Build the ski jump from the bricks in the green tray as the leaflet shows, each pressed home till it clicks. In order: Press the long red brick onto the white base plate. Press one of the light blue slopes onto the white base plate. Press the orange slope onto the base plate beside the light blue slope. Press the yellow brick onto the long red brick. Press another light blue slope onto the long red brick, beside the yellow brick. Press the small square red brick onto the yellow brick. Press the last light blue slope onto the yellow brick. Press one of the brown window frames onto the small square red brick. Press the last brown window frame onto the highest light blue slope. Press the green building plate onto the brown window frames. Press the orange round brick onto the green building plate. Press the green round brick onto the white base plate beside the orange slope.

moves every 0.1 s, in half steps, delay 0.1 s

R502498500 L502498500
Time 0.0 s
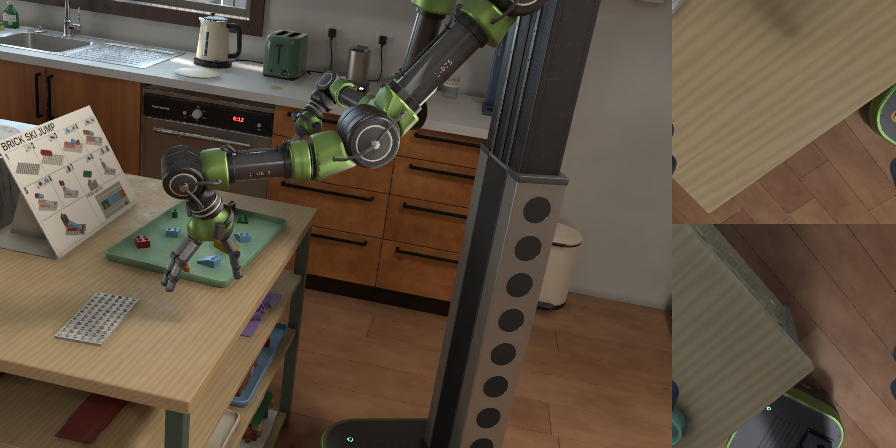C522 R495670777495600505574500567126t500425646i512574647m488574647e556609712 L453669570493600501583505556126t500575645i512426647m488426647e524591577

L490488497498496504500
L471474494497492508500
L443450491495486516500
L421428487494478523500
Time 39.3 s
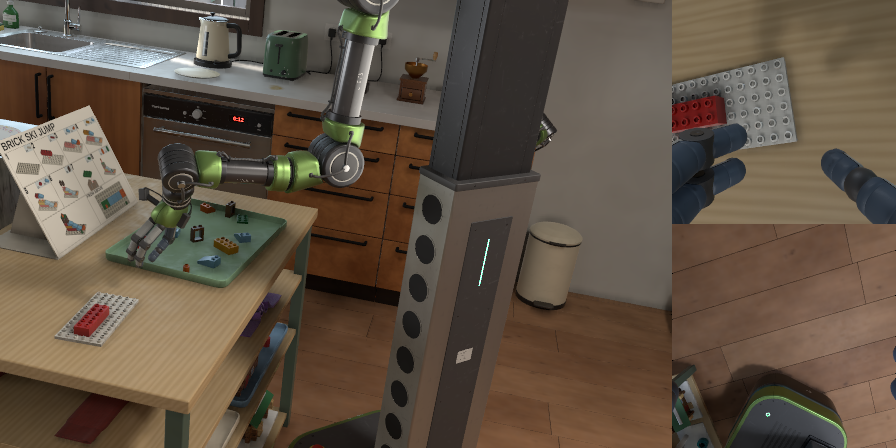C522 R653681788503600507592500460126t500425646i512574647m488574647e619620706 L417679607457590489542531585045t500532645i512469647m488469646e513621631

L535500553452606498500
L535500553452604498500
L537500553452604498500
L537500553450604498500
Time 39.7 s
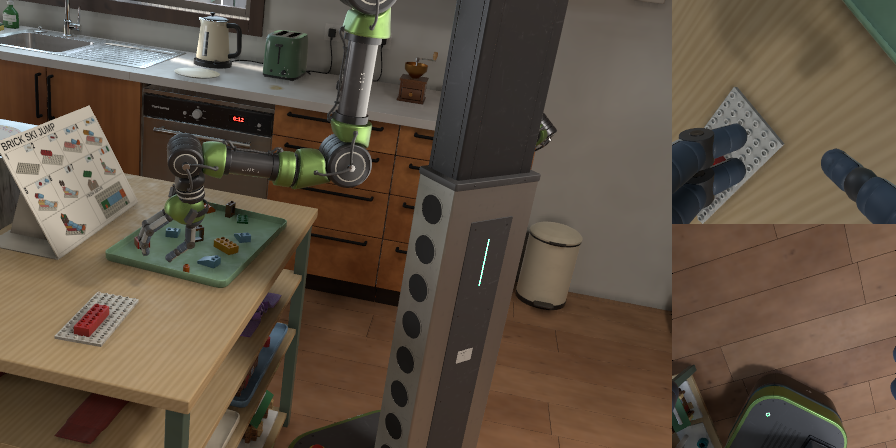C522 R653681788503600507592500460126t500425646i512574647m488574647e619620706 L422679615452588491580547538045t500532645i512469647m488469646e518621633

L537500553450604498500
L535500553450604498500
L535500553451604496500
L535500555453604490500
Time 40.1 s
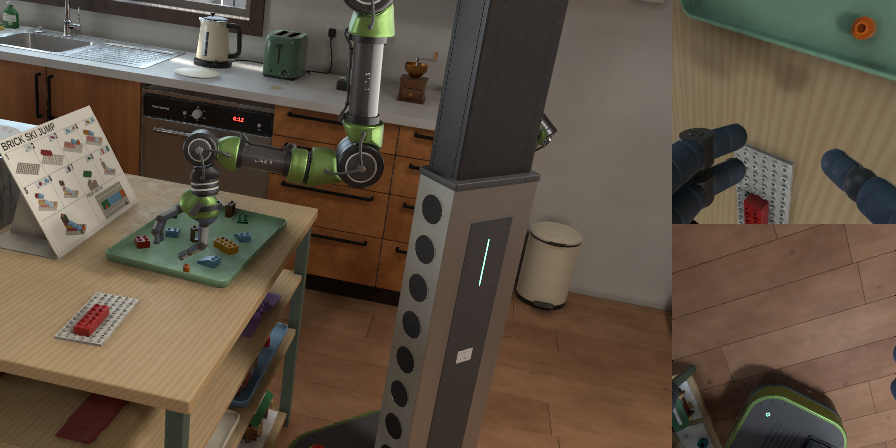C522 R653681788503600506592500460126t500425646i512574647m488574647e619620706 L428679624450586495584548476045t500532645i512469647m488469646e526621633

L535500555456604482500
L535500555458604474500
L533500555461602467500
L533500557465602461500
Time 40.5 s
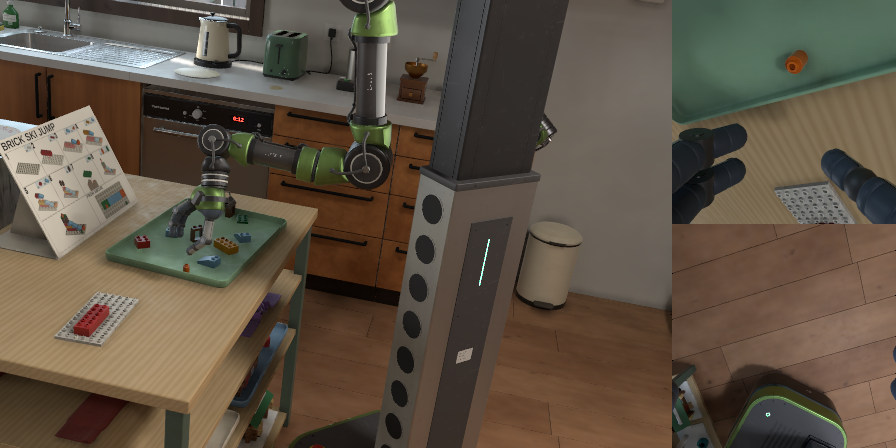C522 R653681788503600506592500460126t500425646i512574647m488574647e619620706 L433679634458591501559528424045t500532645i512469647m488469646e531620631

L535502561470602458500
L536504565474604456500
L540508569478604458500
L542514573480602460500
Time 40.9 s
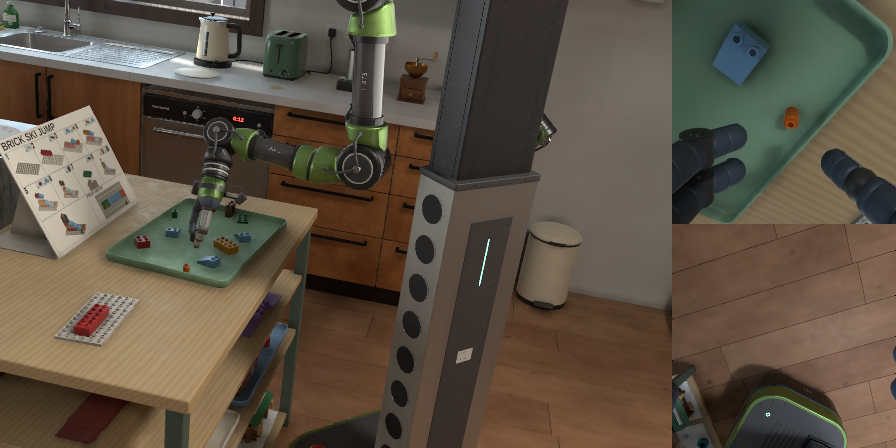C522 R653681788503600506592500460126t500425646i512574647m488574647e619620706 L439679644481598503512505401045t500532645i512469647m488469646e529620629

L542520567485588467500
L535528555492568479500
L525524536497544488500
L514516519
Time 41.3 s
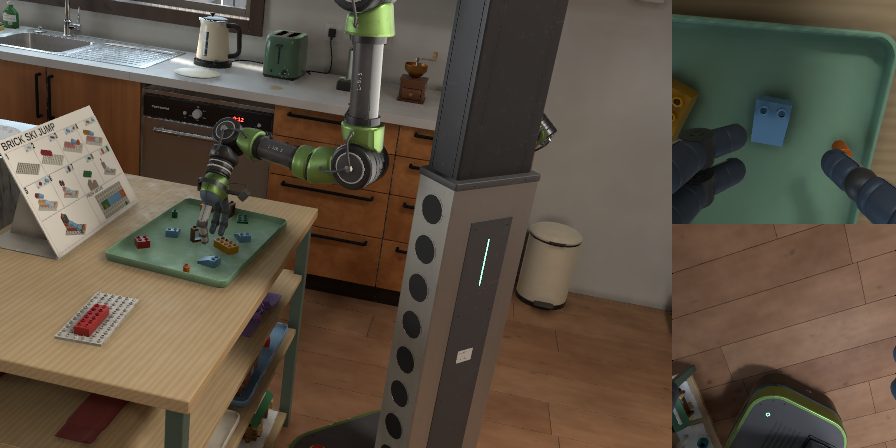C522 R653681788503600506592500460126t500425646i512574647m488574647e619620706 L446683655499600499464499407045t500532645i512469647m488469646e526621627

L506508505
hold
hold
hold
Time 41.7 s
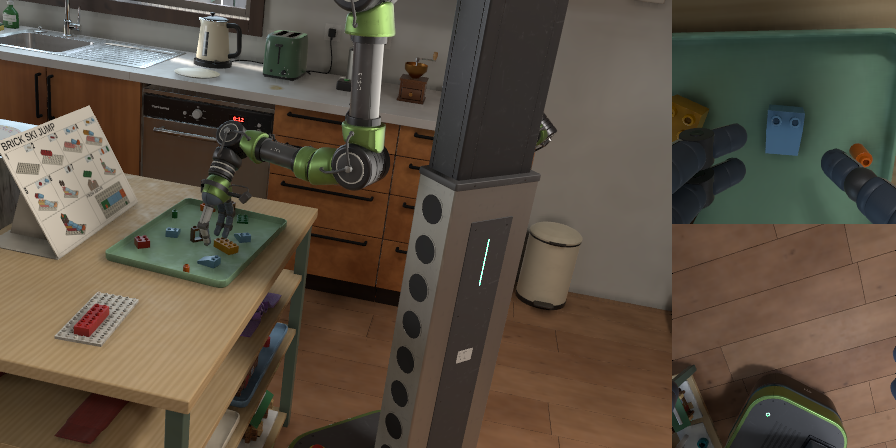C522 R653681788503600506592500460126t500425646i512574647m488574647e619620706 L447684656500600500460500408045t500532645i512469647m488469646e527621627

hold
hold
hold
L500500496
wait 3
L498522498
L496542498
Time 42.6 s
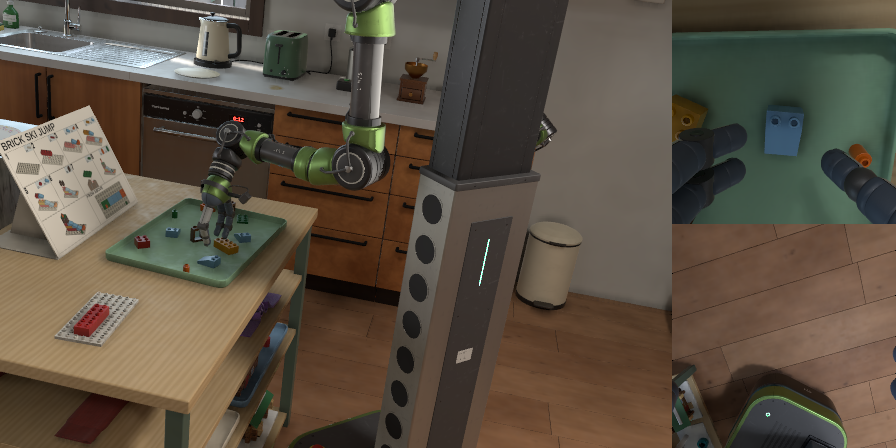C522 R653681788503600506592500460126t500425646i512574647m488574647e619620706 L446685656500600500461500408045t500532645i512469647m488469646e527621627

L496560498
L498562498
L498554498
L500542498t500497500i500503500m500503500
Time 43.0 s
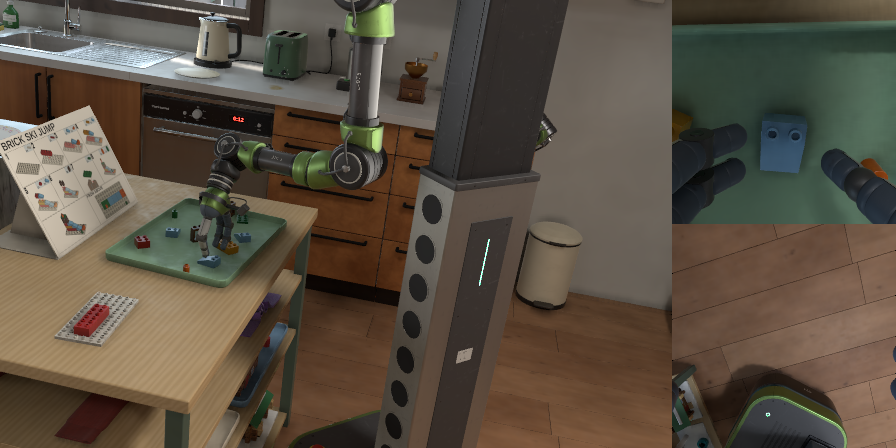C522 R653681788503600506592500460126t500425646i512574647m488574647e619620706 L446694656500600500461500408045t500532645i512469647m488469646e525621628

L500530498t500494499i500505499m500504499
L500520498t500498500i500502500m500502500
L500512498t500493498i500506499m500505499
Lt500501501i500499501m500500501
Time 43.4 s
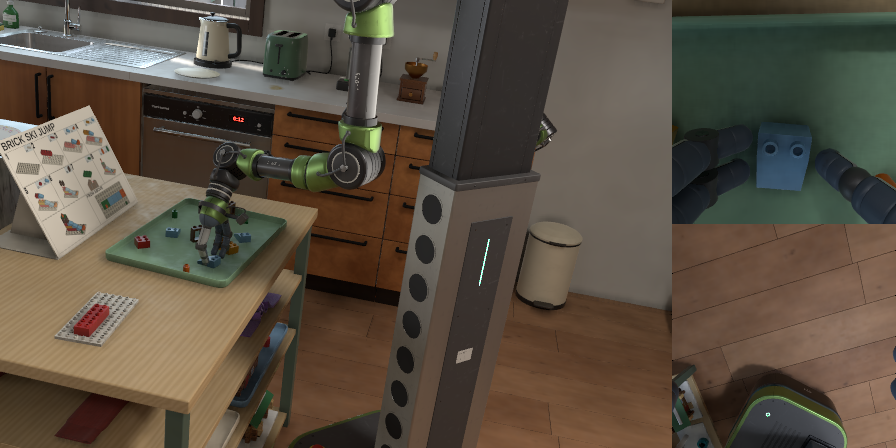C522 R653681788503600506592500460126t500425646i512574647m488574647e619620706 L446698656500600500461500408039t500528645i512472646m488472646e524621629

hold
Lt500498501i500503500m500502500
Lt500495500i500505500m500510500
Li500506500
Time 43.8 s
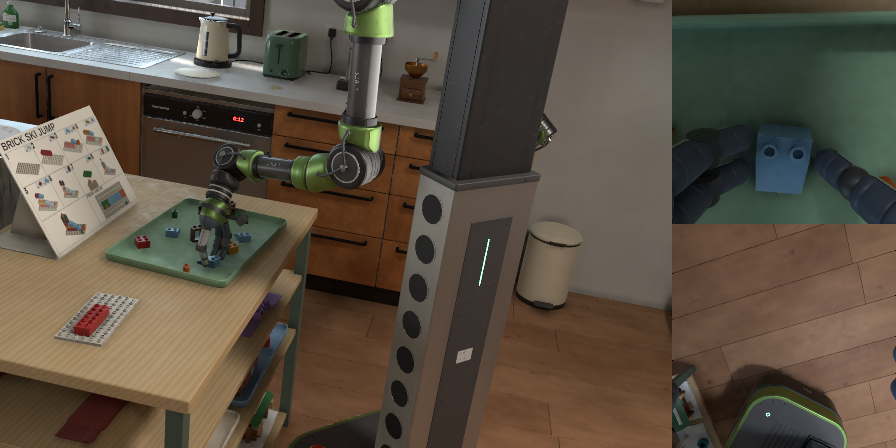C522 R653681788503600506592500460126t500425646i512574647m488574647e619620706 L446699656500600500461500408033t500525646i512475647m488475646e524621629

Lt500495500i500505500m500505500
Lt500499500i500505500m500499500
Lt500496499i500503499m500504499
Lt500487495i500510496m500512496
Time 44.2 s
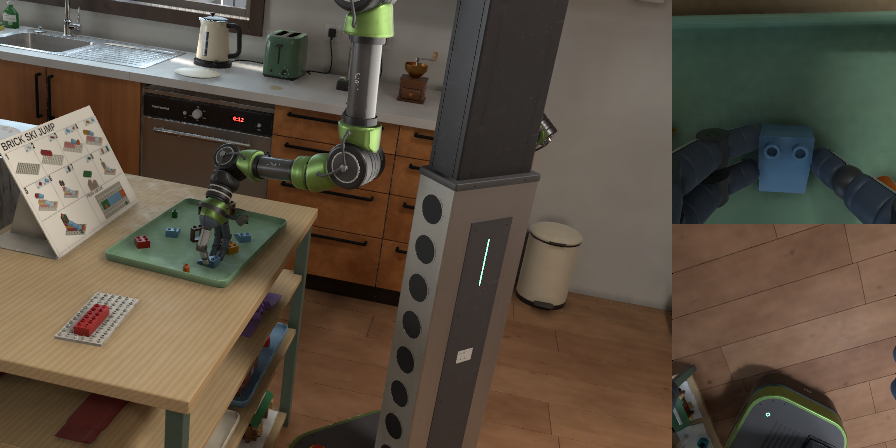C522 R653681788503600506592500460126t500425646i512574647m488574647e619620706 L446699656500600500461500408029t500524646i512478647m488478647e524621629

Lt500479491i500516494m500519494
Lt500476490i500518494m500520493
Lt500478491i500518494
hold
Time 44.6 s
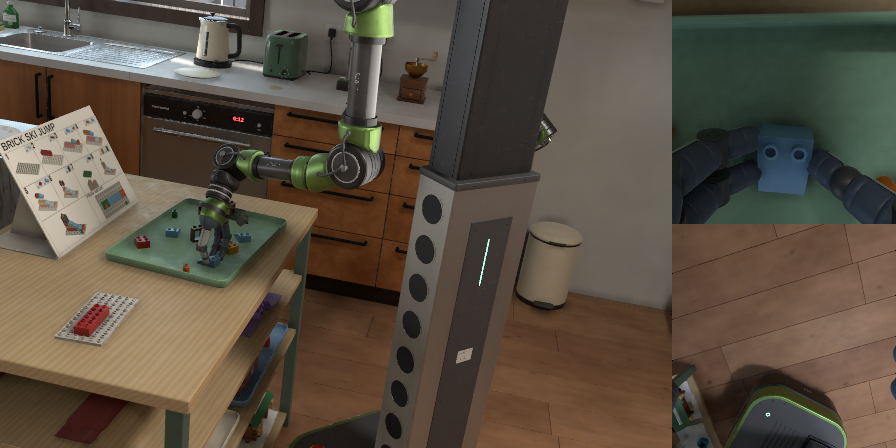C522 R653681788503600506592500460126t500425646i512574647m488574647e619620706 L446699656500600500461500408026t500522645i512479647m488479647e524621629

Li500518493
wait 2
L500476496500496500500
L497452492502488500500
L486434477503460506500
L477434462507430511500
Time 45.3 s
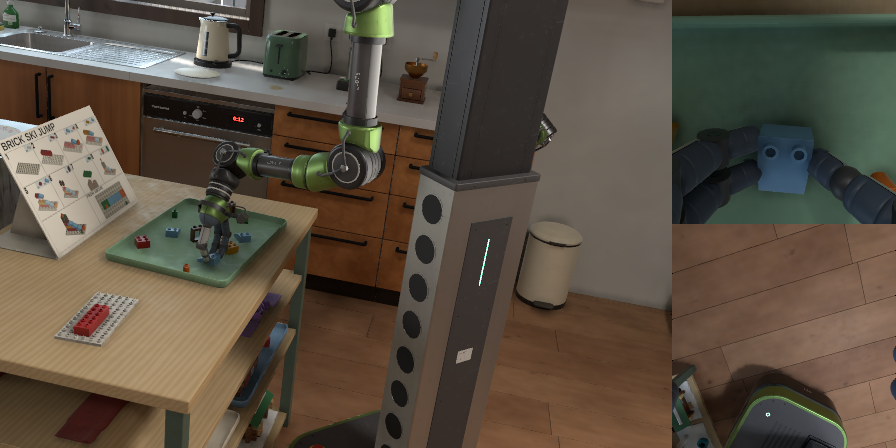C522 R653681788503600506592500460126t500425646i512574647m488574647e619620706 L446696656500600500462500407026t500522645i512479646m488479647e525621628

L468444449509406517500
L463460443512394521500
L463474441516392525500
L463482443518392525500
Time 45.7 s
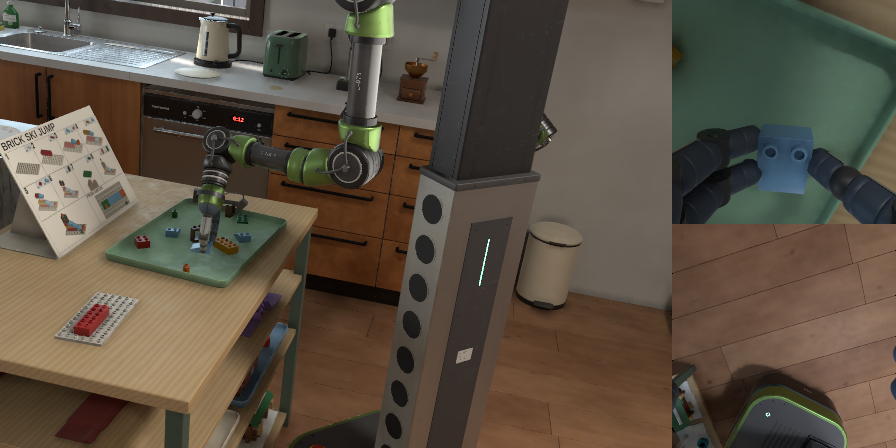C522 R653681788503600506592500460126t500425646i512574647m488574647e619620706 L441687649491600503504503400026t500522645i512479646m488479647e524621630

L465488445520392524500
L467490447522392522500
L470494448526392522500
L470496450528392520500
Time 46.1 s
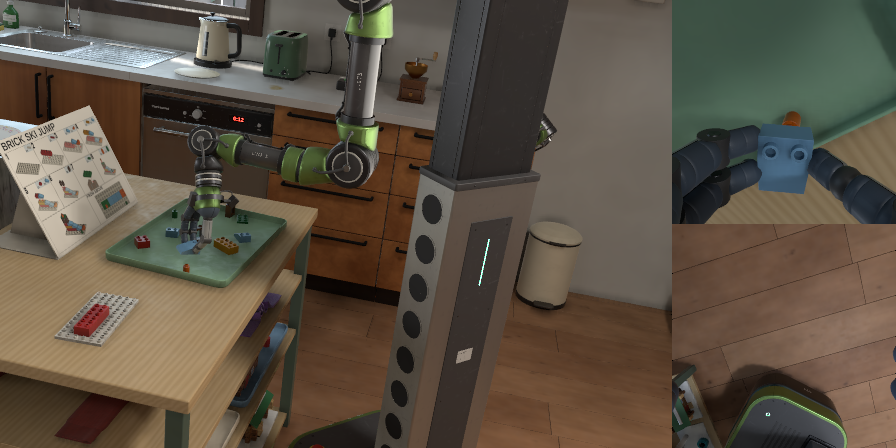C522 R653681788503600506592500460126t500425646i512574647m488574647e619620706 L435684641475597504558517420026t500522645i512479646m488479647e522621632

L470498450529392516500
L468498453533392511500
L468500453535392509500
L468500453537392507500
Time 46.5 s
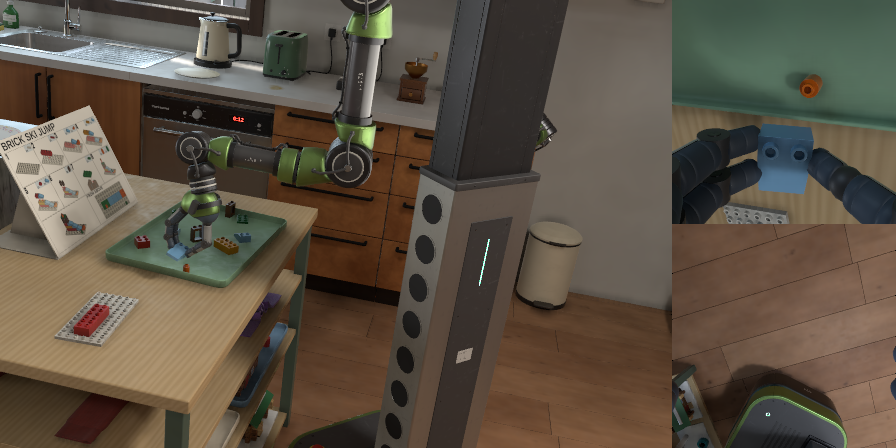C522 R653681788503600506592500460126t500425646i512574647m488574647e619620706 L430684633465594501589534469026t500522645i512479646m488479647e520621633

L470500452537394505500
L470498452538394503500
L470498454538394503500
L470500454541394505500
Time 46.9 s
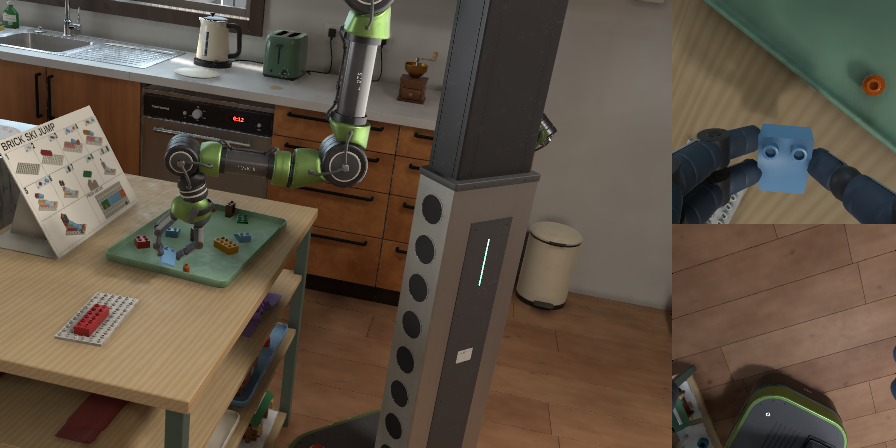C522 R653681788503600506592500460126t500425646i512574647m488574647e619620706 L425684626462592498588537530026t500522645i512479646m488479647e516621633

L470500454539394505500
L470500454539394505500
L470498454538394503500
L468498455540392499500
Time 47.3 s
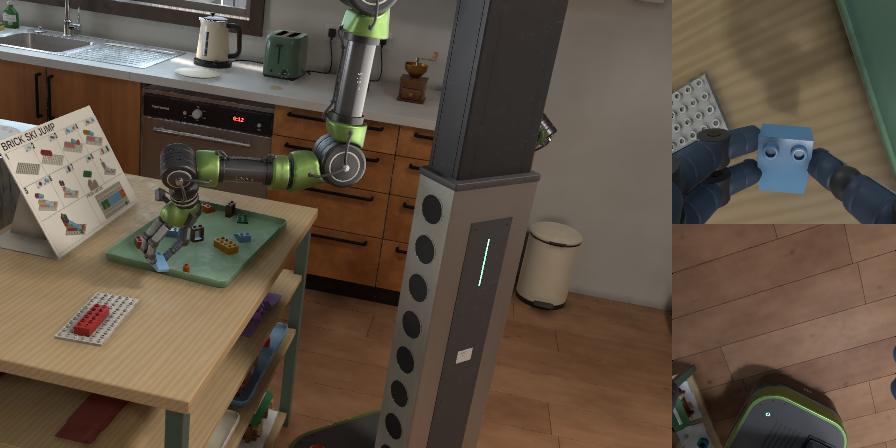C522 R653681788503600507592500460126t500425646i512574647m488574647e619620706 L420684619462592495555527579026t500522645i512479646m488479647e514621632

L468498453538392495500
L468500453537392489500
L466500451535394485500
L464502451533394481500
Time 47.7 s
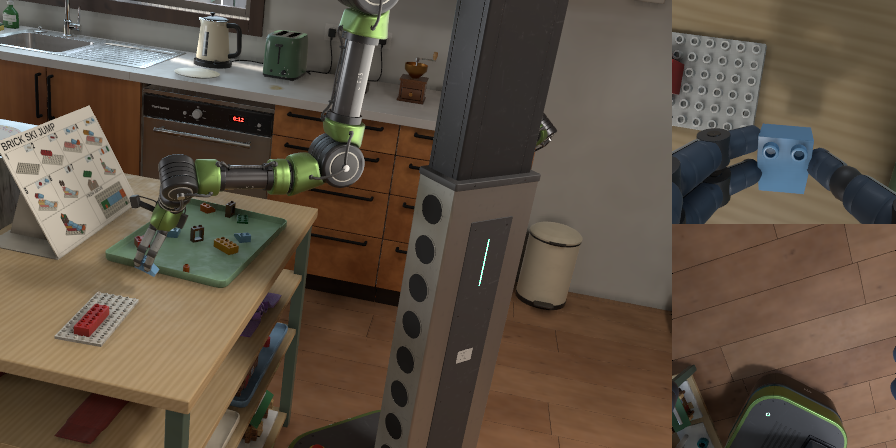C522 R653681788503600506592500460126t500425646i512574647m488574647e619620706 L415684612467594493500508600026t500522645i512479646m488479647e513621631

L462502449530394479500
L462504449526392476500
L459504445522392474500
L457506441518392472500
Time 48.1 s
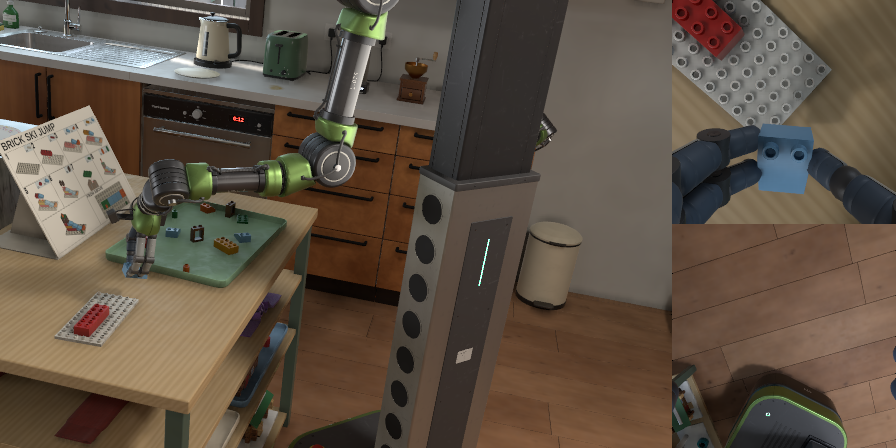C522 R653681788503600507592500460126t500425646i512574647m488574647e619620706 L410685604482598494445495584026t500522645i512479646m488479647e507621628

L455510438514394473500
L452516436510398475500
L459526447507420483500
L471532464503446492500
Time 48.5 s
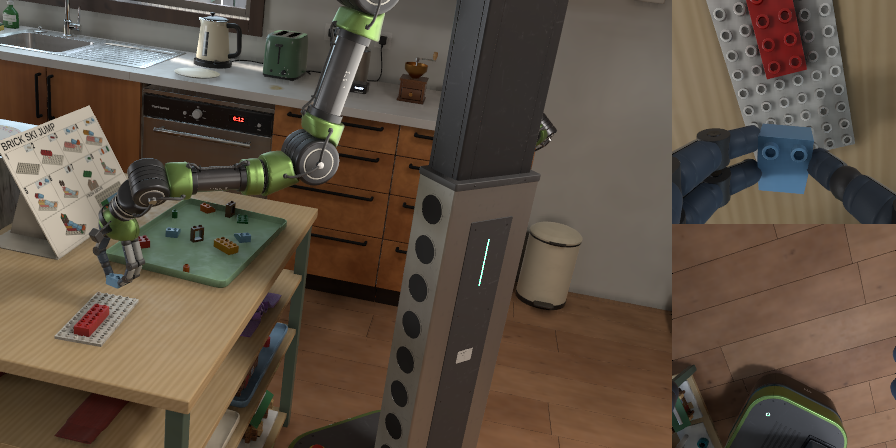C522 R653681788503600507592500460126t500425646i512574647m488574647e619620706 L403686594500600498408501539026t500522645i512479646m488479647e497619624

L486528481t500479492m500520492
L495516490498488500500
hold
hold
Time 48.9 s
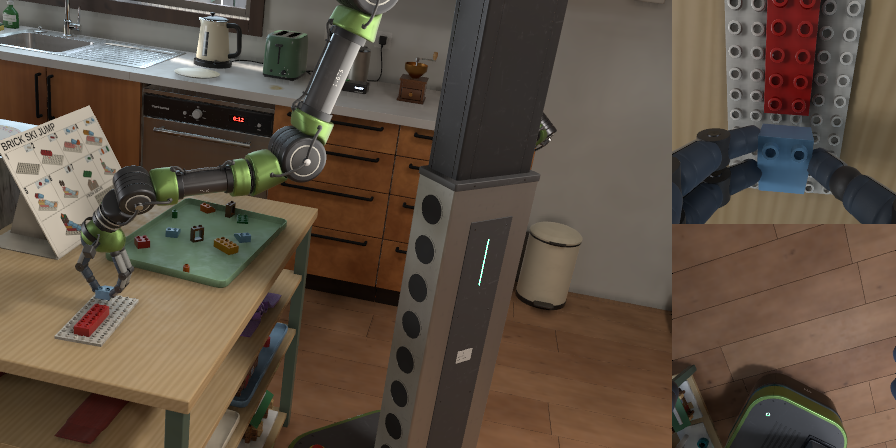C522 R653681788503600507592500460126t500425646i512574647m488574647e619620706 L400691590504600500401504517026t500522645i512479646m488480646e492617621

L502500500500500500500
hold
L502502498
L502514498502500500500
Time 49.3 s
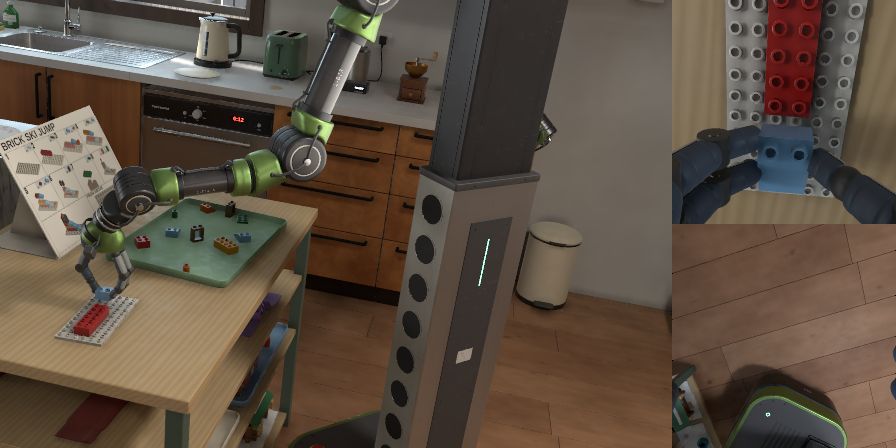C522 R653681788503600507592500460126t500425646i512574647m488574647e619620706 L400691590504600500401504516026t500522645i512479646m488480646e492617621

L502528496504498500500
L502532496
L501528494
L502520496
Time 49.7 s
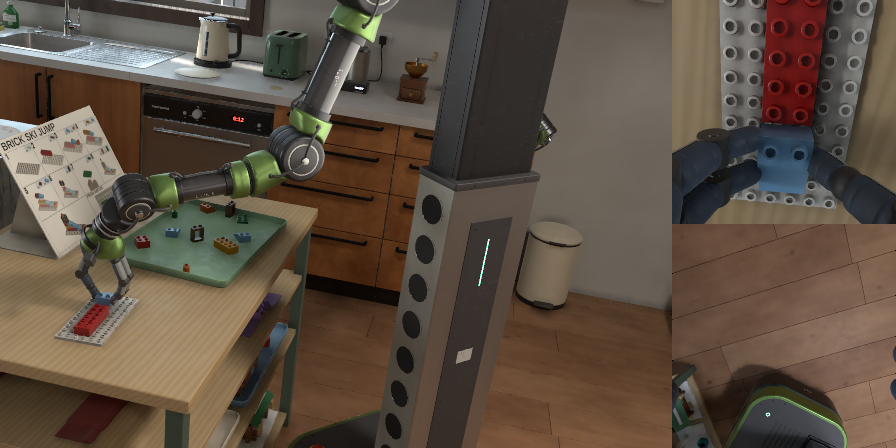C522 R653681788503600507592500460126t500425646i512574647m488574647e619620706 L400695589504600501401504516026t500522645i512479646m488480646e491617621

L502512496
L502508498
hold
L502502500
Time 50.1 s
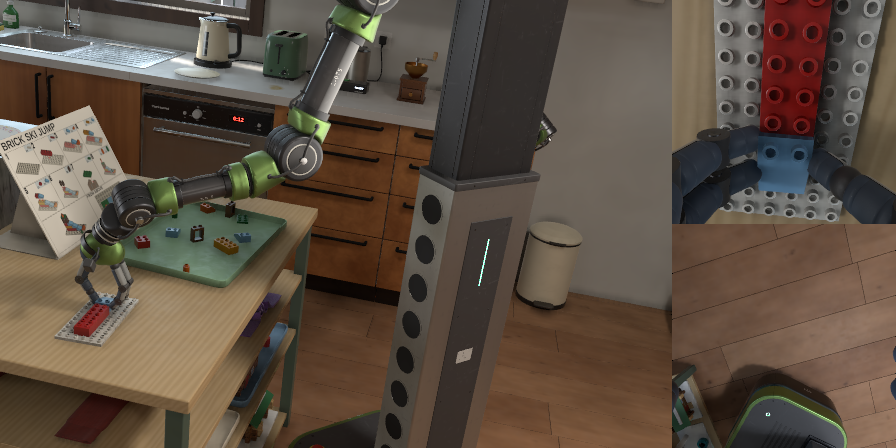C522 R653681788503600507592500460126t500425646i512574647m488574647e619620706 L400697589504600501401504516026t500522645i512479646m488480646e490616620

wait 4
L502500500
hold
hold
L502506500
L502512500
L502516500
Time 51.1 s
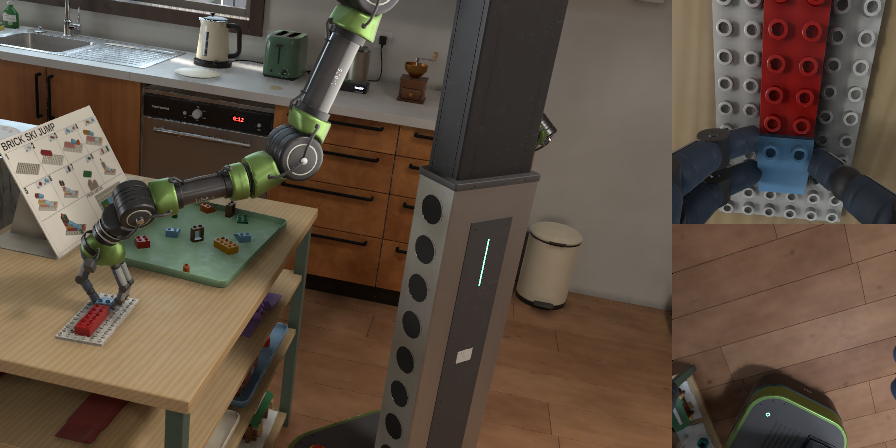C522 R653681788503600507592500460126t500425646i512574647m488574647e619620706 L400698589504600501401504516025t500522645i512479646m488480646e490616620

L502520500
L502524500
L502526500
L502524500
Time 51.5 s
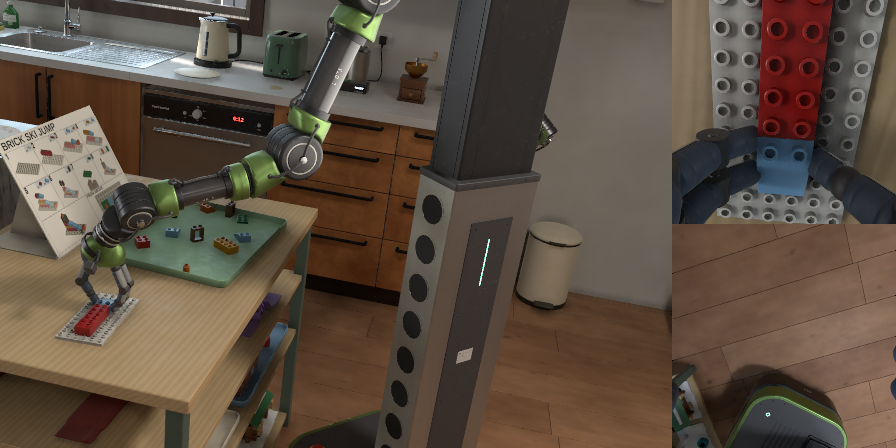C522 R653681788503600506592500460126t500425646i512574647m488574647e619620706 L400699589504600502401503516025t500521644i512479646m488479646e489616620

L504522500t500479491i500518494m500519493
L504512500
L504502500
L504500500
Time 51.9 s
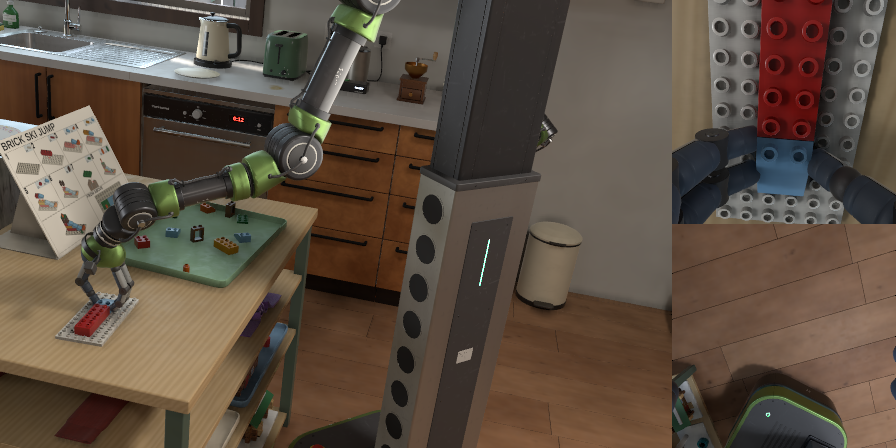C522 R653681788503600506592500460126t500425646i512574647m488574647e619620706 L400699589504600501401503516025t500521644i512479646m488479646e489616620

hold
hold
hold
hold
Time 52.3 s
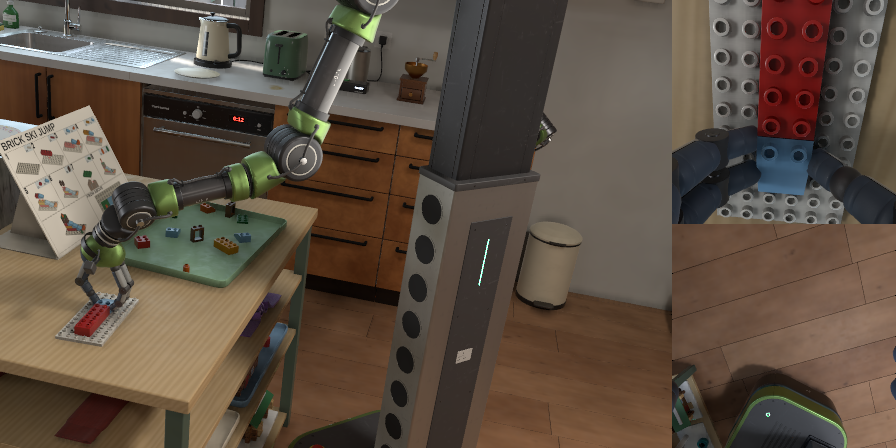C522 R653681788503600507592500460126t500425646i512574647m488574647e619620706 L400699589504600501401504516025t500521644i512479646m488479646e490616620

Lt500489496i500509497m500510497
Lt500501500i500501500m500501500
Lt500501500i500499500m500499500
L500500500t500502500i500497500m500497500
Lt500503500i500496500m500496500
hold
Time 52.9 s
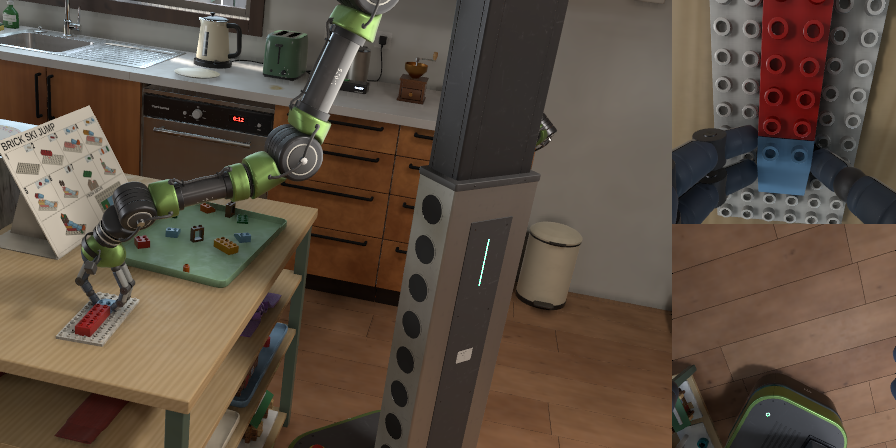C522 R653681788503600507592500460126t500425646i512574647m488574647e619620706 L400699589504600502401504516031t500524644i512476646m488477646e490616620

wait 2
Lm500499500
Lt500501501i500499500m500498500
Lt500502501
Lt500502501i500499500
hold
Li500499500
L502500498t500501500
L502486498
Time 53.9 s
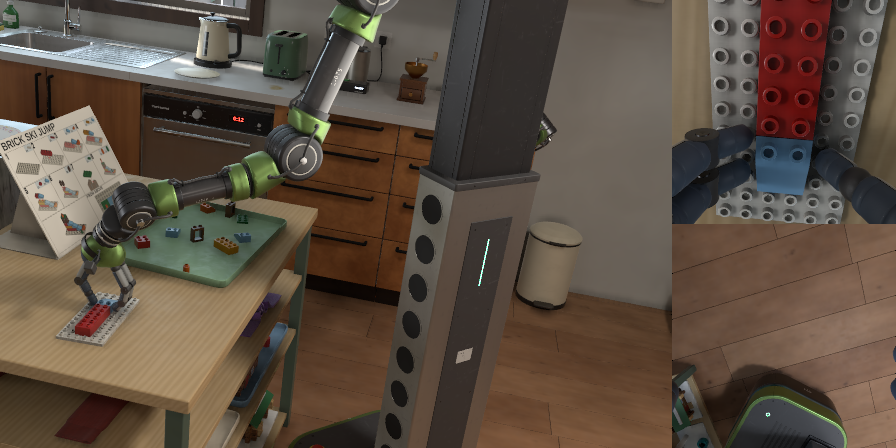C522 R653681788503600507592500460126t500425646i512574647m488574647e619620706 L400699589504600502401504516039t500528645i512473646m488472646e490616620

L502464498
L505438510499514506500
L508414527497538512500
L514412551492564523500
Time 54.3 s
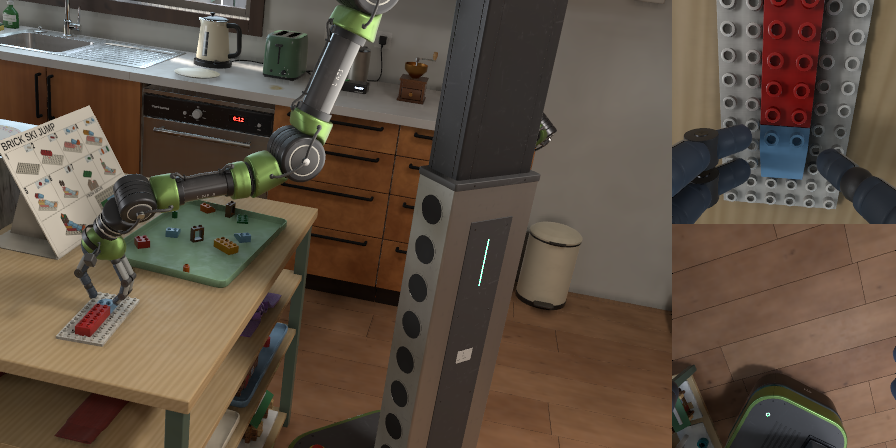C522 R653681788503600507592500460126t500425646i512574647m488574647e619620706 L400693590503600501402503519040t500529645i512472646m488472646e491617621

L520424573487582533500
L525444586481594540500
L526462592478598544500
L524476592474600542500
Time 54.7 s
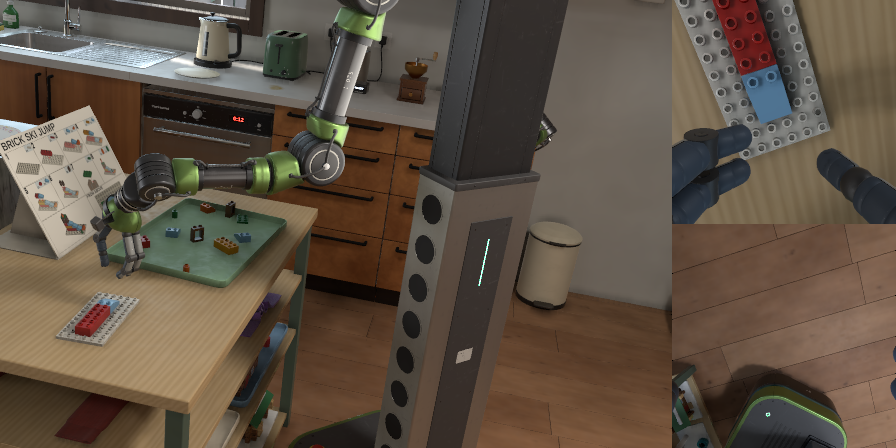C522 R653681788503600507592500460126t500425646i512574647m488574647e619620706 L403682601485599495419491558040t500529645i512472646m488472646e502620626

L522488592471600537500
L522494590470602529500
L520496589469604519500
L519498587467606509500
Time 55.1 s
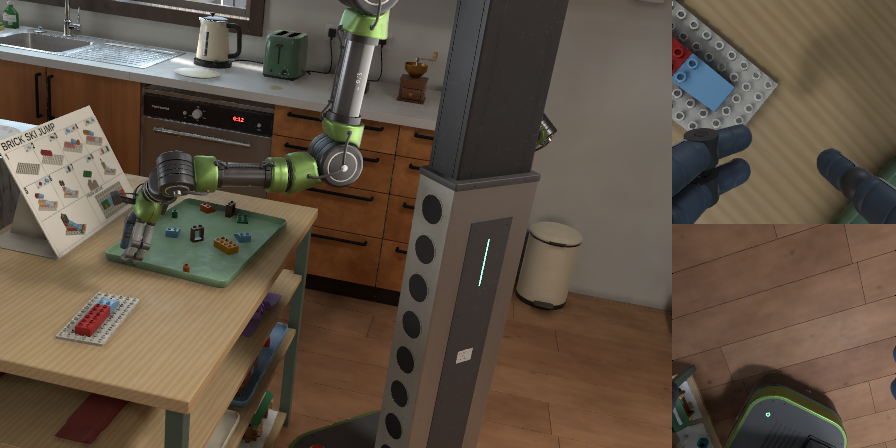C522 R653681788503600507592500460126t500425646i512574647m488574647e619620706 L406679615464593494464492593040t500529645i512472646m488472646e512621631

L517498583466606503500
L517500581466606499500
L517500579466604499500
L517500577464604499500
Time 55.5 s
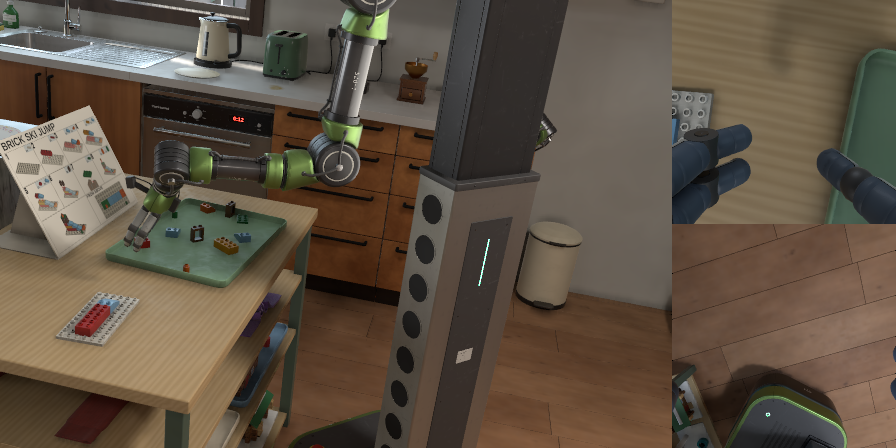C522 R653681788503600506592500460126t500425646i512574647m488574647e619620706 L408679631459591499527513595040t500529645i512472646m488472646e510621631

L518500575464604499500
L516498573464604501500
L516498573464604501500
L516498573464604503500
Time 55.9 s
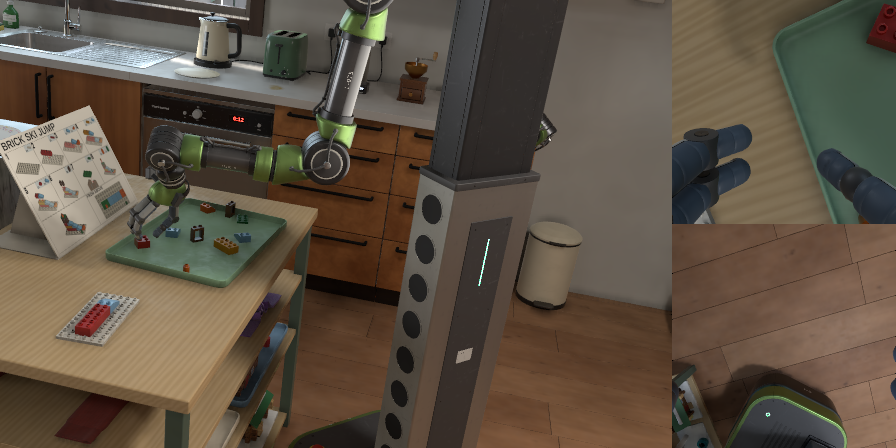C522 R653681788503600506592500460126t500425646i512574647m488574647e619620706 L411679643460591503573530561040t500529645i512472646m488472646e506621632

L516498571464606505500
L516498571464606505500
L516500571464606507500
L516498571464604507500
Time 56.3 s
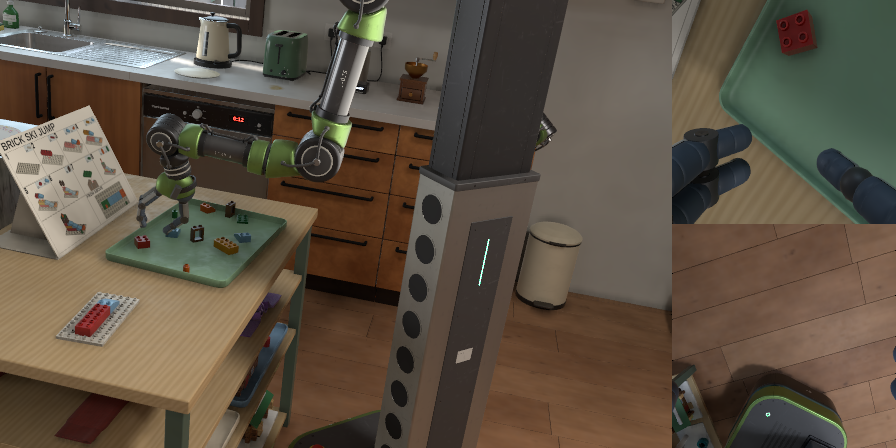C522 R653681788503600506592500460126t500425646i512574647m488574647e619620706 L412679653460591508591539512040t500529645i512472646m488472646e504620634

L516498571465604509500
L516498569465604511500
L516500569465604511500
L516500569465604513500
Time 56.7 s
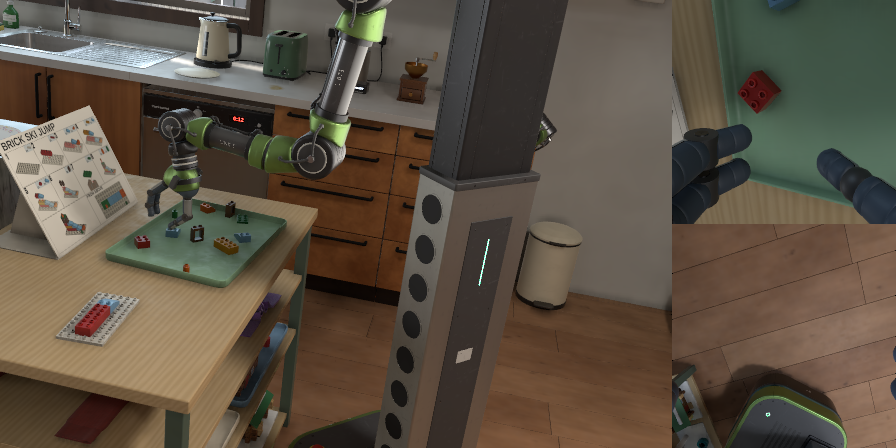C522 R653681788503600506592500460126t500425646i512574647m488574647e619620706 L415679666462591513576539448040t500529645i512472646m488472646e504620638

L516500571465604513500
L516498571465604515500
L516498571465604515500
L516498571467604517500
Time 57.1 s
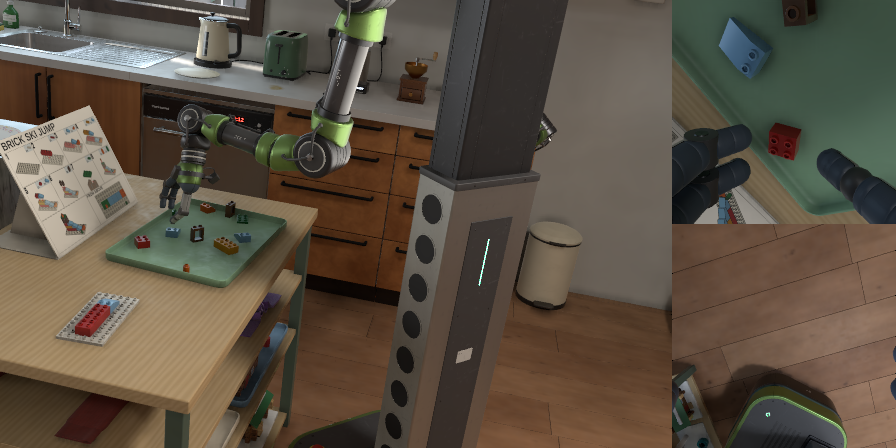C522 R653681788503600506592500460126t500425646i512574647m488574647e619620706 L417679676463591516538531413040t500529645i512472646m488472646e505620639

L518500571467606519500
L518500571467606519500
L518498573468604521500
L516498575468604521500
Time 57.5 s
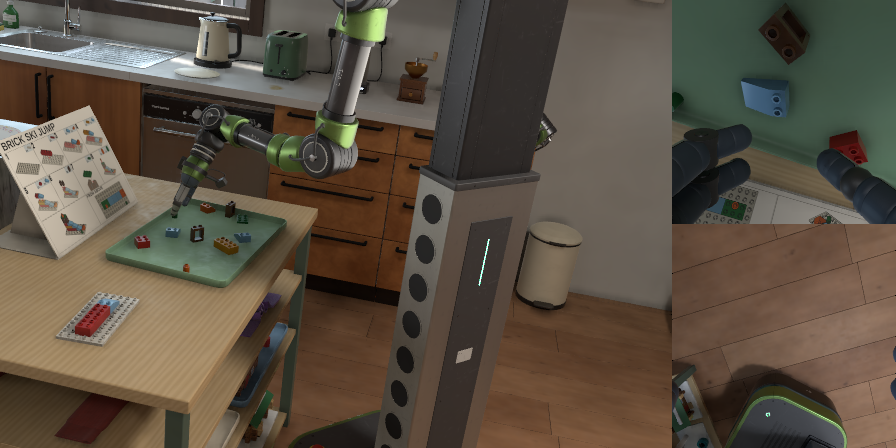C522 R653681788503600506592500460126t500425646i512574647m488574647e619620706 L420679689465591520474512404040t500529645i512472646m488472646e510621639

L517500577470604523500
L517500579470604523500
L517498581470604525500
L517498583470604521500
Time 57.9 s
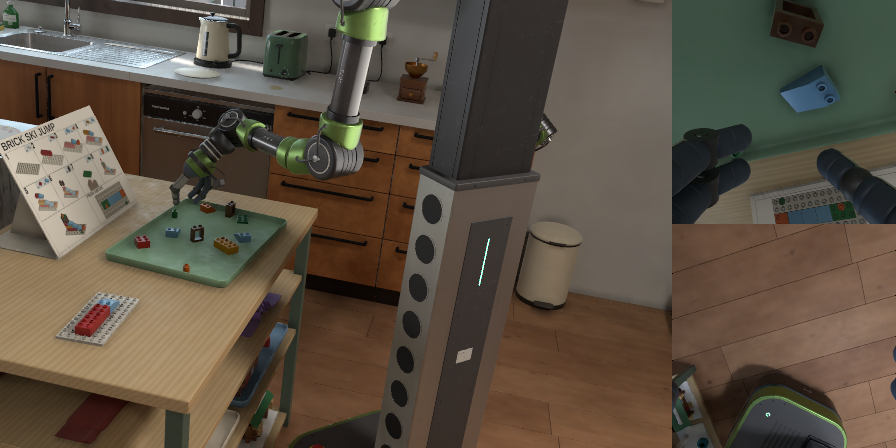C522 R653681788503600506592500460126t500425646i512574647m488574647e619620706 L422679702467591524426491433040t500529645i512472646m488472646e512621638

L519498585467604515500
L517500587464604505500
L516500589460602497500
L514500593457600490500
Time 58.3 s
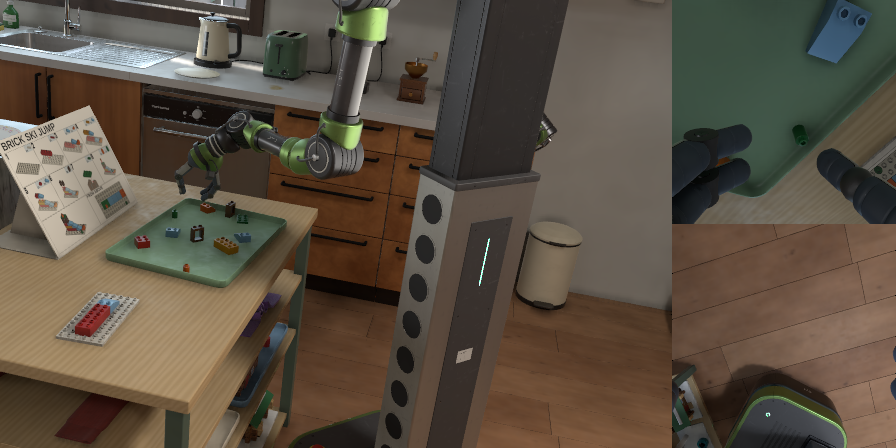C522 R653681788503600506592500460126t500425646i512574647m488574647e619620706 L425679714475594523404479479040t500529645i512472646m488472646e512621639

L514502599456600484500
L517504601458598481500
L517510601464592481500
L516516591473578484500
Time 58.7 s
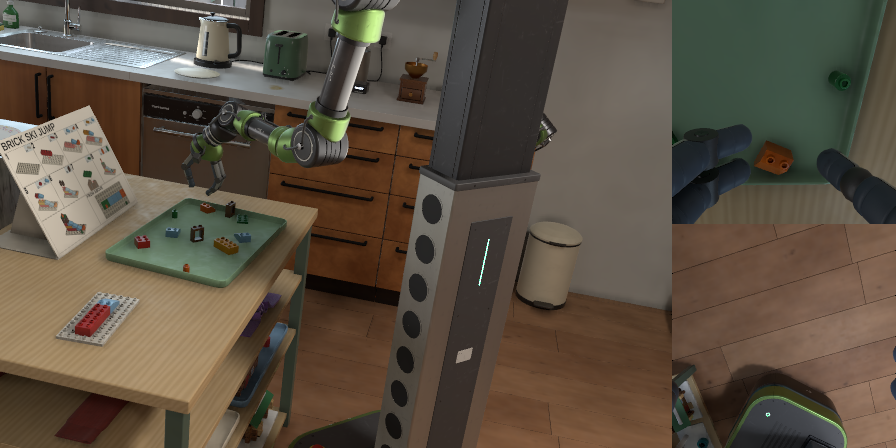C522 R653681788503600506592500460126t500425646i512574647m488574647e619620706 L428681731494600507409492541040t500529645i512472646m488472646e501618653

L512522571483560489500
L510522545491538493500
L506514522498520496500
L503506508
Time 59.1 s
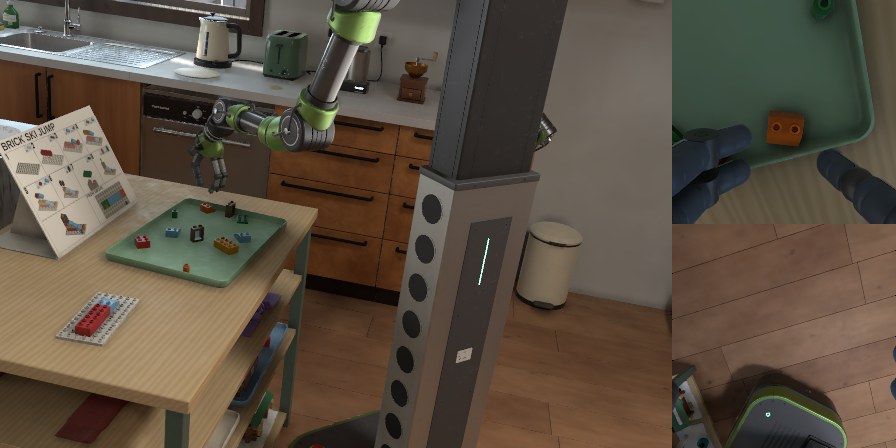C522 R653681788503600506592500460126t500425646i512574647m488574647e619620706 L430684741500600499423500564040t500529645i512472646m488472646e495614662

hold
hold
hold
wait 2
L498498496
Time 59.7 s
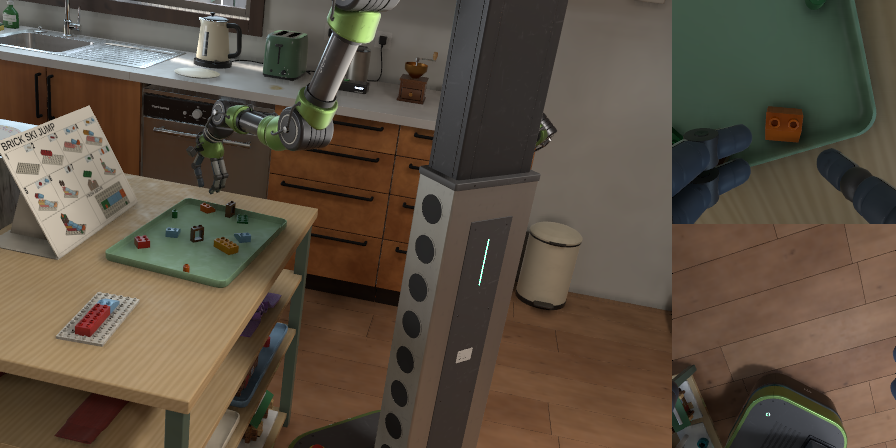C522 R653681788503600506592500460126t500425646i512574647m488574647e619620706 L429684741500600500424500564040t500529645i512472646m488472646e495614662

hold
hold
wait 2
L502522498t500503500i500497500m500497500
L502544498
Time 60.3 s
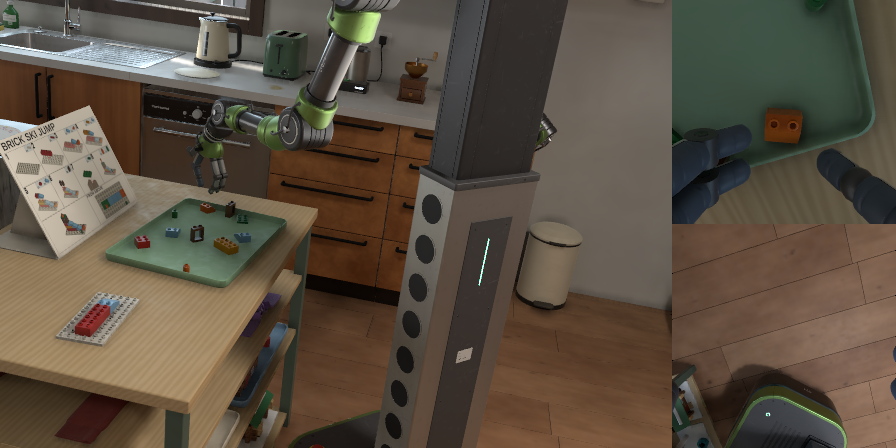C522 R653681788503600506592500460126t500425646i512574647m488574647e619620706 L429684741500600500424500564040t500529645i512472646m488472646e495614662

L502560498
L500562498
L500554496
L500542496t500498500i500503500m500502500
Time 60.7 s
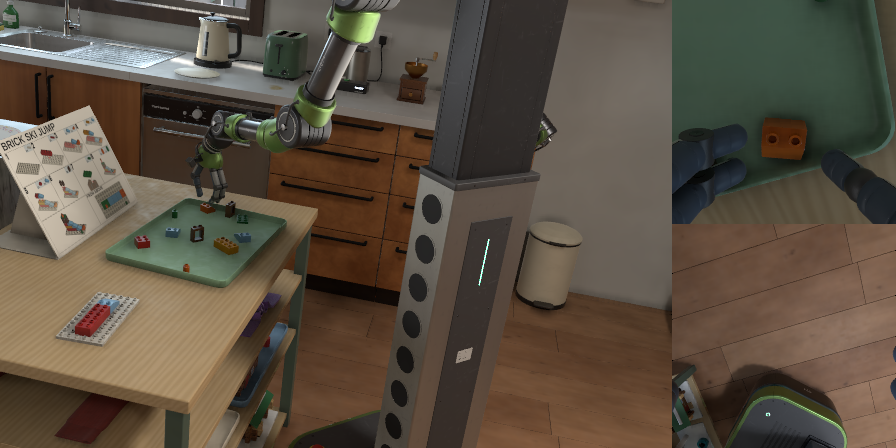C522 R653681788503600506592500460126t500425646i512574647m488574647e619620706 L429694741500600500424500564045t500532645i512469646m488470646e493612664

L500528496t500495499i500504499m500504499
L502518498t500498500i500502500m500502500
L502510498t500493499i500505499m500506499
Lt500501501i500499501m500499501
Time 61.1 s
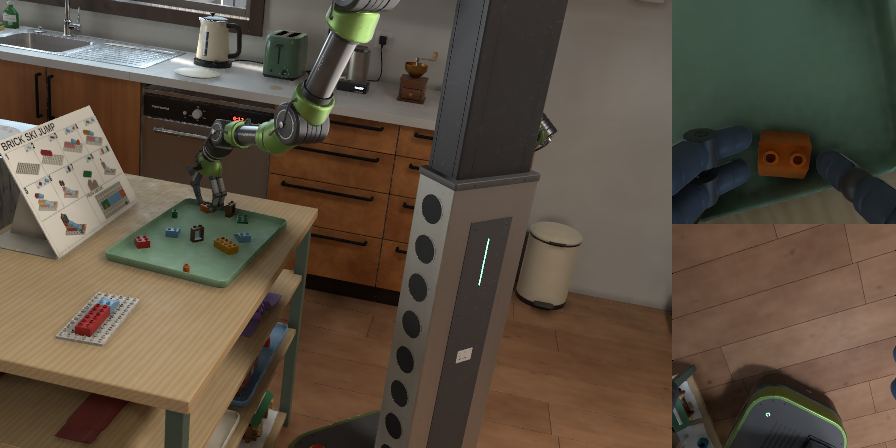C522 R653681788503600506592500460126t500425646i512574647m488574647e619620706 L429698741500600500424500564038t500528645i512473646m488473646e492612665

L500502498t500501501i500499501m500499501
Lt500498501i500502501m500503501
Lt500493500i500507500m500507500
Lt500494499i500505499m500505499
